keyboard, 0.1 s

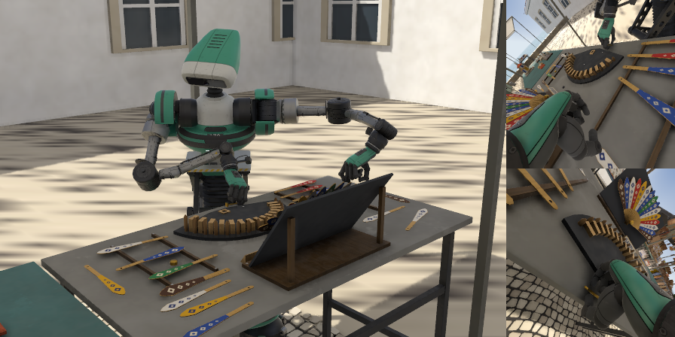R -79 760 2099, -21 97 -16, 59 -1 -81, 7, tips 17 31 107, 18 62 107, 6 43 74, -10 40 66, -21 39 60. L 355 637 1975, 0 100 0, 98 0 21, 17, tips 17 -25 107, 17 -69 108, 6 -43 74, -10 -40 66, -21 -39 60. Base. Camera 757, 0 28 96, 100 1 0

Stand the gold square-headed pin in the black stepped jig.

R> index -1 0 0
